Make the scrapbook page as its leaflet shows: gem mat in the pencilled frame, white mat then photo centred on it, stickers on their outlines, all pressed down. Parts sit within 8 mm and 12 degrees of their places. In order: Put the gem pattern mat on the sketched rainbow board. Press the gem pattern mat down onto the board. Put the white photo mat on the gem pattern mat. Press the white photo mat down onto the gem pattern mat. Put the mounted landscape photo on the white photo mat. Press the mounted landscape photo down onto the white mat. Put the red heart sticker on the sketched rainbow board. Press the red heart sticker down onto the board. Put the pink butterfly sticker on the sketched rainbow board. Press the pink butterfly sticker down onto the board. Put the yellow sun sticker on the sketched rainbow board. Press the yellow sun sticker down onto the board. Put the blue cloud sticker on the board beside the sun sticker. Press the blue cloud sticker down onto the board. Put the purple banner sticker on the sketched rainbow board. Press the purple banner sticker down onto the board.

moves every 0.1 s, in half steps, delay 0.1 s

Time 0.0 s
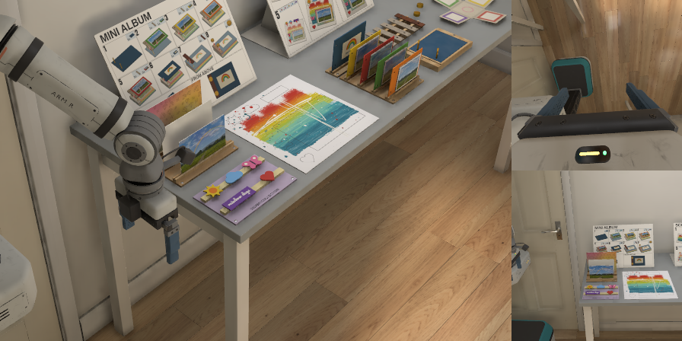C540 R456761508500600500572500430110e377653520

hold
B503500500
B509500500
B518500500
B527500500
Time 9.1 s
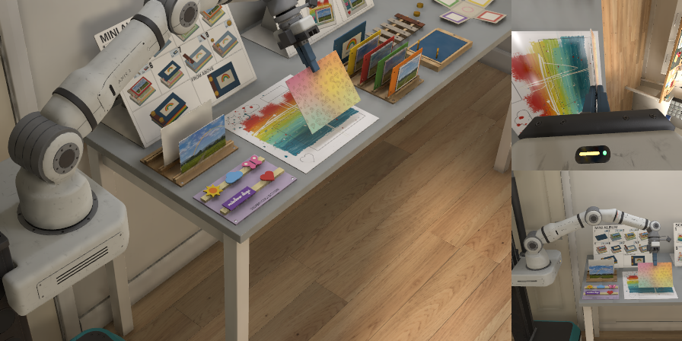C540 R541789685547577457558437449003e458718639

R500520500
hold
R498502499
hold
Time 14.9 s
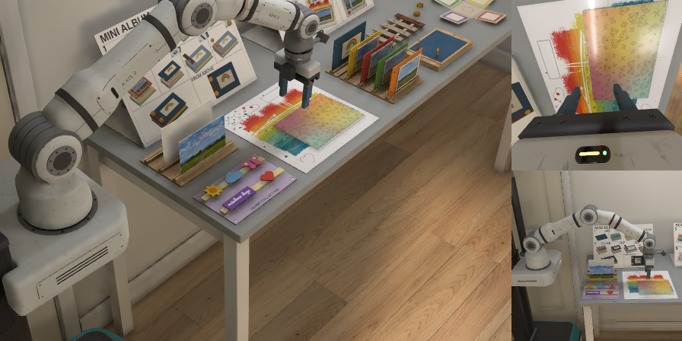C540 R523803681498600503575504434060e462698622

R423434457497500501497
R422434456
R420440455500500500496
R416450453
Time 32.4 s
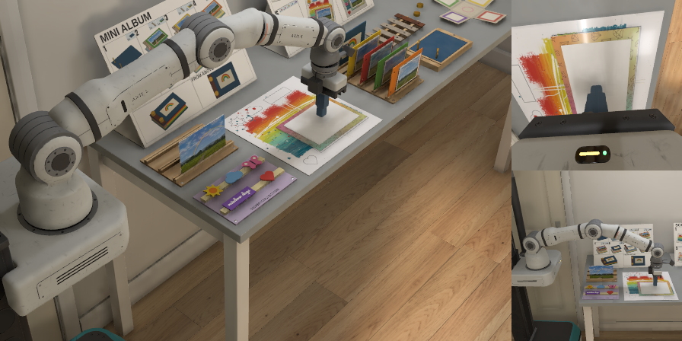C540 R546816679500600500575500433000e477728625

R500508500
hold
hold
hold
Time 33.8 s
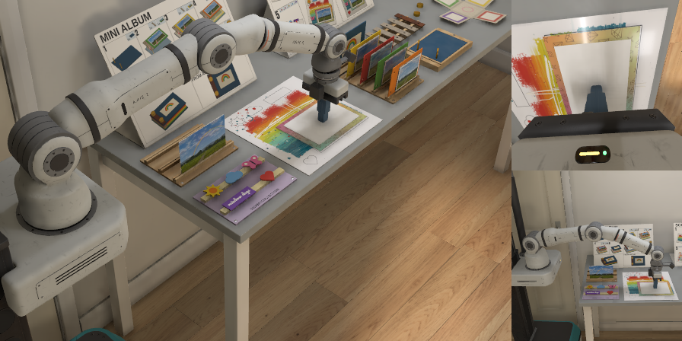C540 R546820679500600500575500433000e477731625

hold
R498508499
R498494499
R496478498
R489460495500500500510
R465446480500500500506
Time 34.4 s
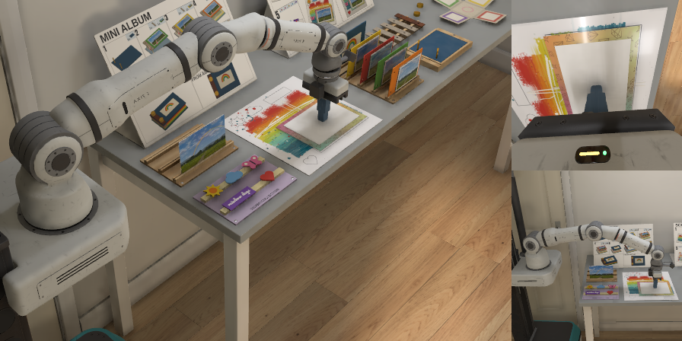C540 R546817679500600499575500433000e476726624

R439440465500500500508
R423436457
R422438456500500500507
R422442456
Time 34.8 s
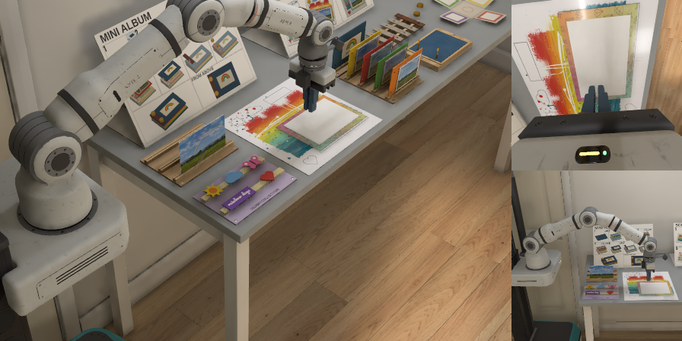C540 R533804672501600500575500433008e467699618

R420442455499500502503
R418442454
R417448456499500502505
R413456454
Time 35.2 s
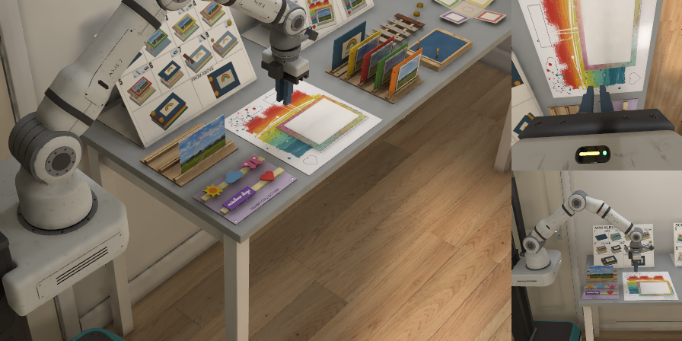C540 R516792662501600500575500433015e454680610

R411466450499500502506
R410476448
R409484449500500500506
R406488450
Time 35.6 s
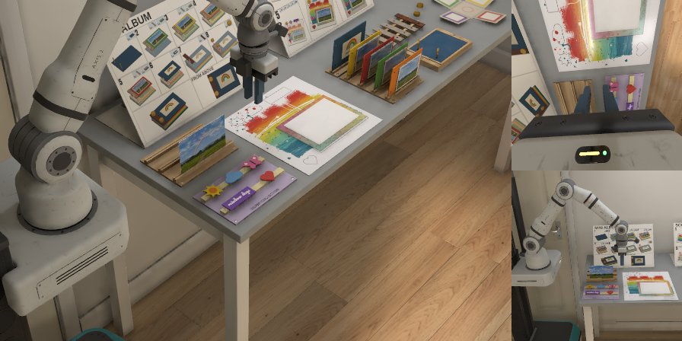C540 R496785651500600500575500433026e440667601

R405492448499500502505
R409498449
R420506455
R446520470
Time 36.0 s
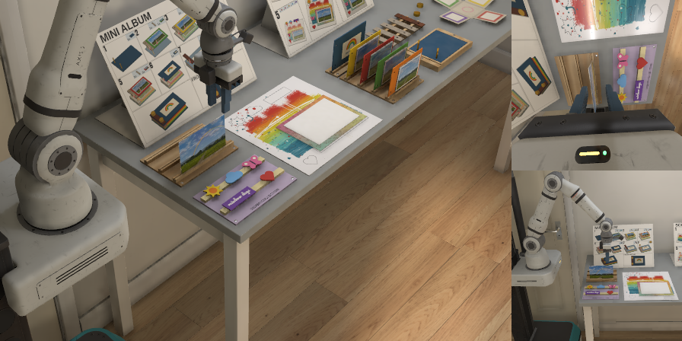C540 R477784640500600500575500433033e428659592

R474530485
R493530496
R500518500
R500508500
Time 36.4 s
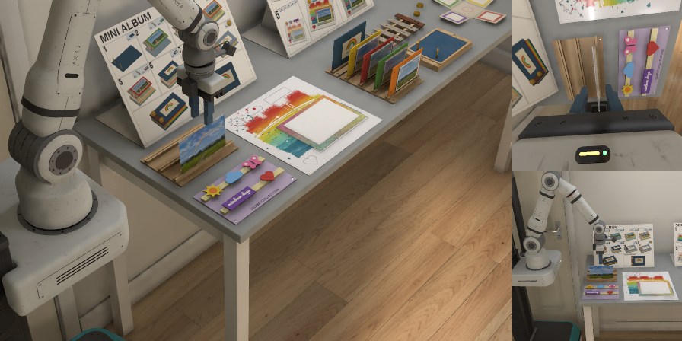C540 R471789637500600500575500433033e429660594

hold
hold
hold
R500508500500500500497
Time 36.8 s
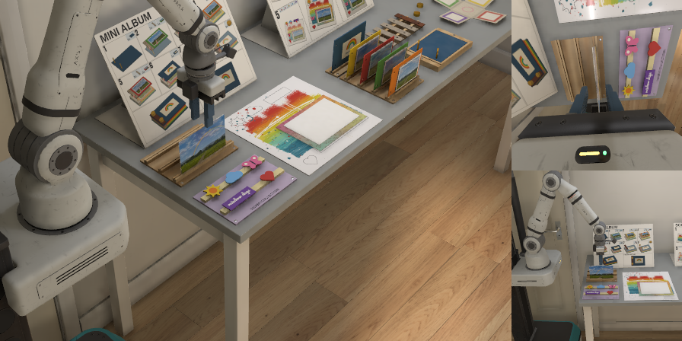C540 R471790637500600500575500433033e429660594

R500520500
R500530500500500500492
R501536498500500500492
R501532498
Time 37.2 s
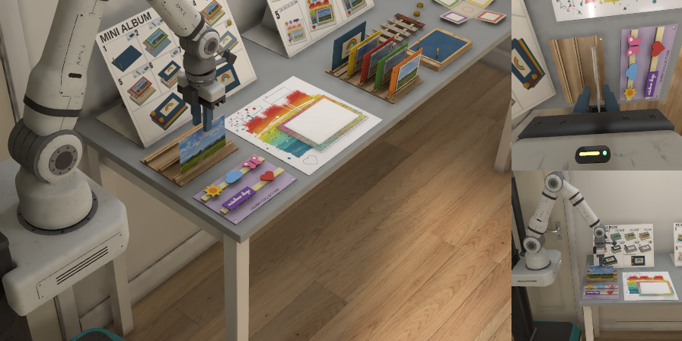C540 R471796637500600500575500433022e432662597

R500522500
hold
R500502500
R500500500500500500478
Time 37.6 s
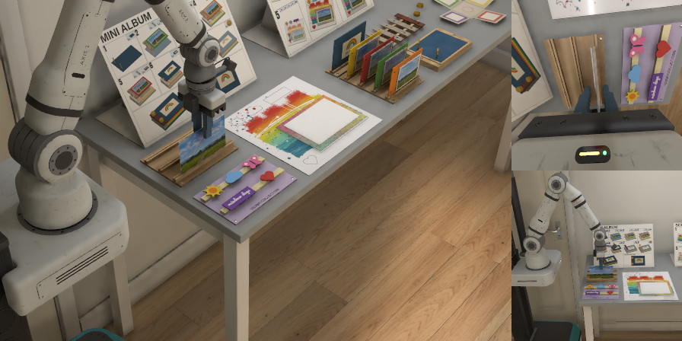C540 R471799637500600500575500433022e434663599

hold
R500498500
hold
hold
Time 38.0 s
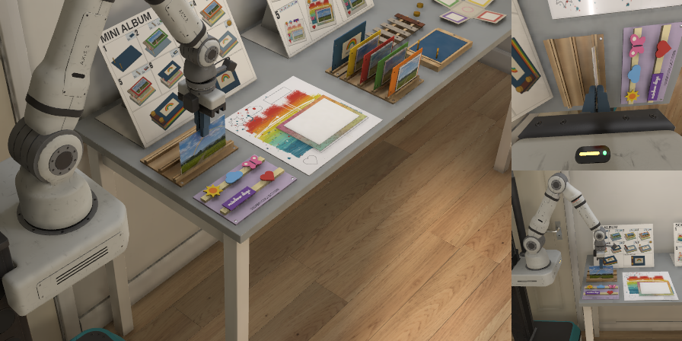C540 R471799637500600500575500433003e434663599

hold
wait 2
R500482500
R504462502
R514438516
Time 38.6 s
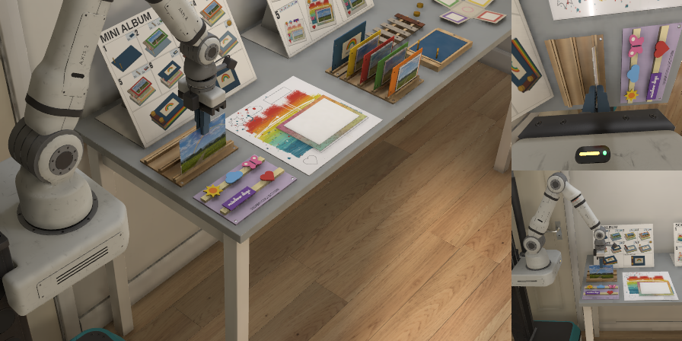C540 R472795638500600500575500433003e432662597

R530426533
R553434551499500497500
R568450561496500496500
R580470563491500491500
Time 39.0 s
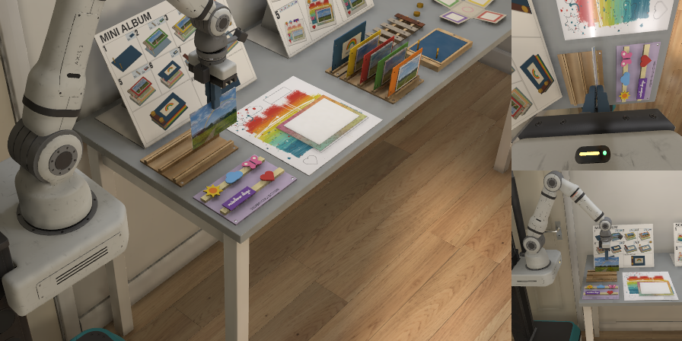C540 R482781647501600498575498433003e432662597

R589484559489500486500
R597498551485500481500
R600510546480500477500
R601520544479500476500
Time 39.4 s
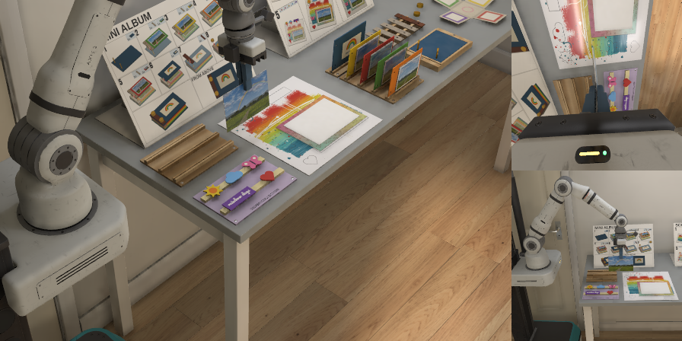C540 R502780659513598487573481435003e441671609

R602522543480500474500
R603522541480500474500
R603522541478500473500
R601524540478500473500
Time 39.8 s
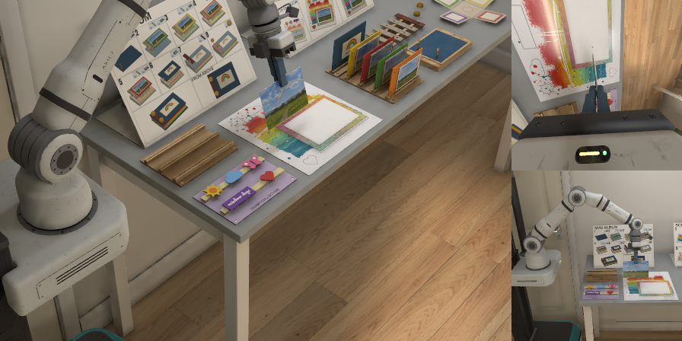C540 R524785668530591472568458439003e451688623

R601524540480498474500
R596526540480498477500
R586532534482500478500
R555538524488500485500
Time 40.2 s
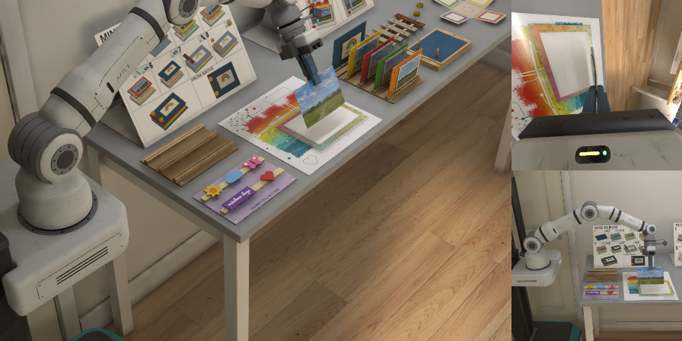C540 R544791676545580459559439447003e461712634

R526540511493498492500
R508530502
R502520501
hold
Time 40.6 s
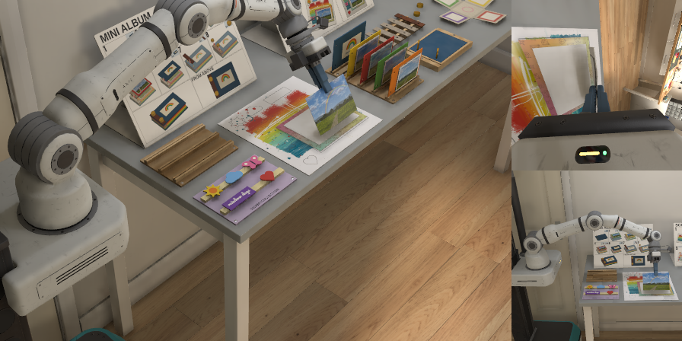C540 R548798678548577457557436449003e462721637

hold
hold
R497508501
R493516505
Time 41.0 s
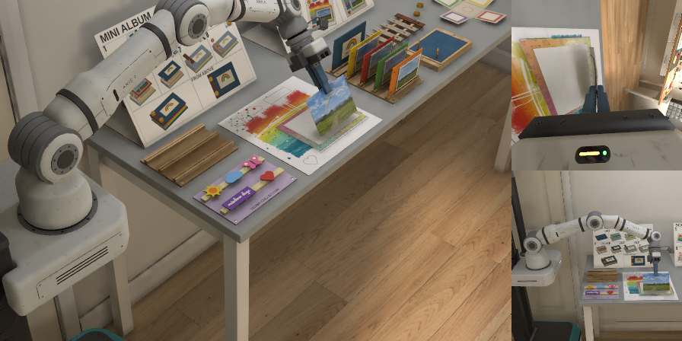C540 R547798678548577457557436449003e462721637

R488522510
R484522514
R482526518
R482528518
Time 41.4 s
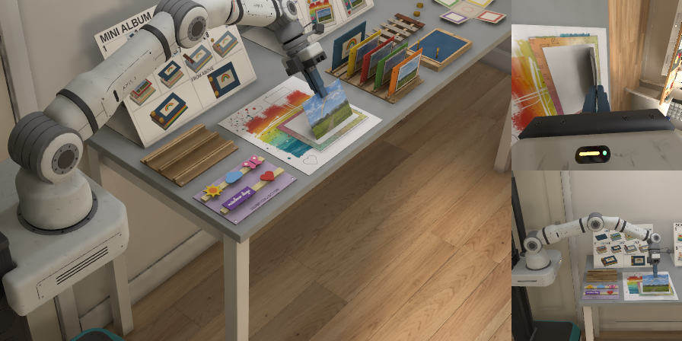C540 R544804681548577457557436449003e461724639

R483532516
R485532512
R488530510
R493528505
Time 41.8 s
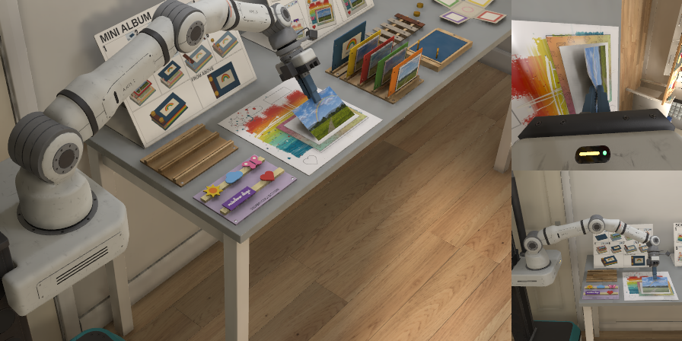C540 R541810684548577457557436449003e460729641

R496522504
R496514503
hold
hold
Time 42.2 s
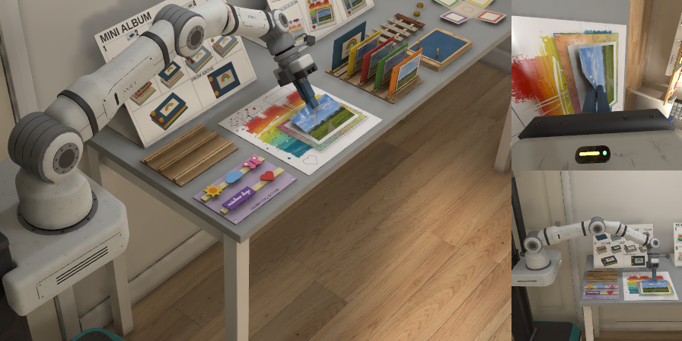C540 R540814685548577457557436449003e460731642

hold
R501500498
R504500497500500500510
R504500497
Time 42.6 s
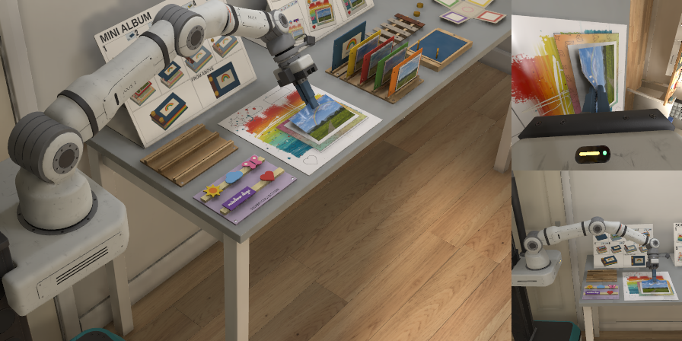C540 R541814684548577457557436449003e460731642

hold
hold
R498500499502500501506
R500502500507500508500
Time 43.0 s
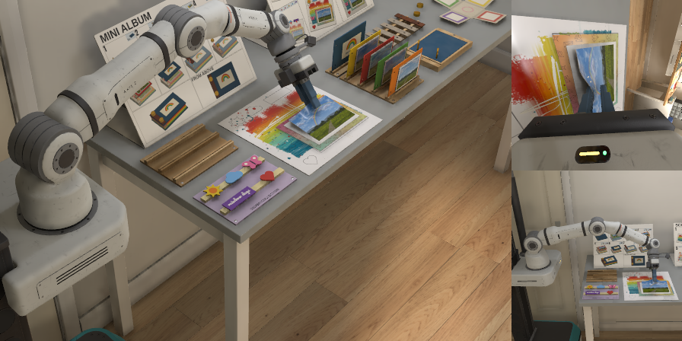C540 R541814684547577457558436449019e460731642

R500504500514500516507
R501506498520500522500
R501508498522500522507
R500506500520500522500
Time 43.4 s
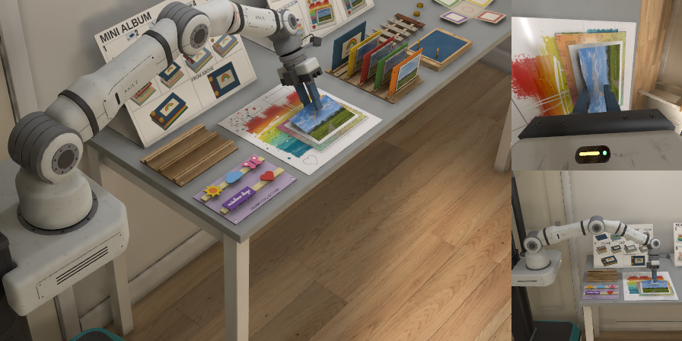C540 R541815684536588468565452441033e464727638

R500508500520500523507
R501506498521498524500
R502504496522498522506
R501504498520500522500
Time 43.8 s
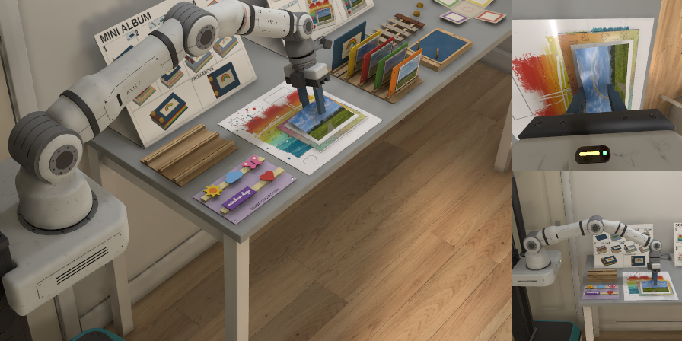C540 R541817684520596482572473436047e468725633

R500506500520500523500
R500506500519500521500
R497504501516500517500
R497500501509500509500
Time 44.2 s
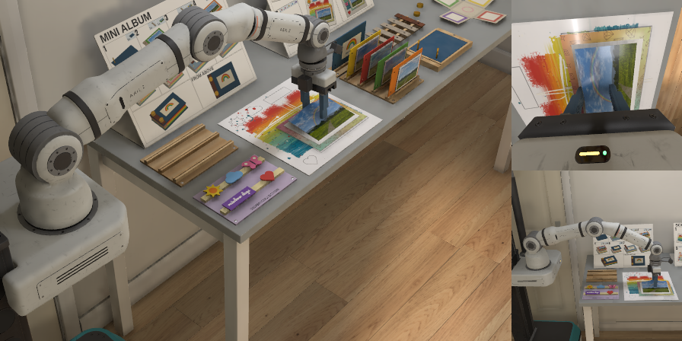C540 R541818684506600495575492434047e473726629

R499500502503500504500
hold
hold
R502500496
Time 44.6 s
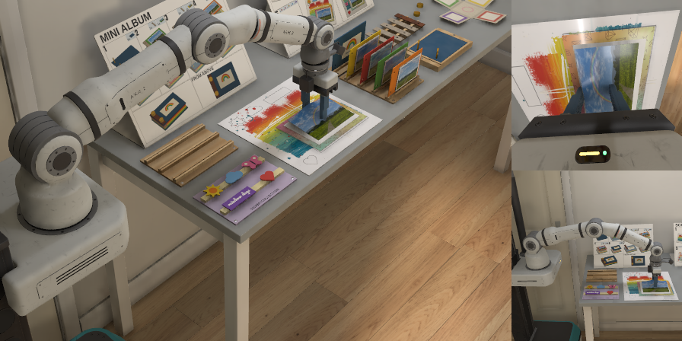C540 R541818684504600496575494434047e473727628

R503500495
R503500495
hold
hold
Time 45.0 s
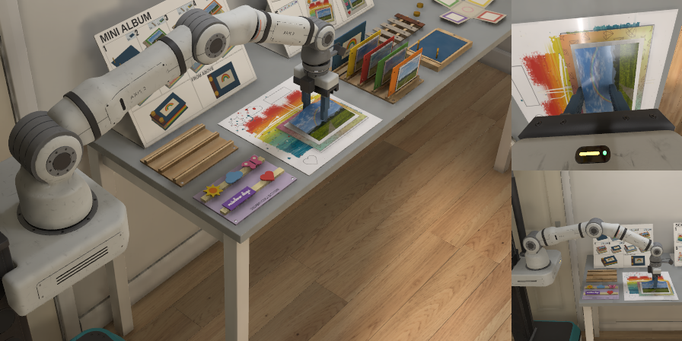C540 R542818683504600496575494434047e473727628

R500500500
R500500500502500501500
R500500500507500508500
R500500500512500515500
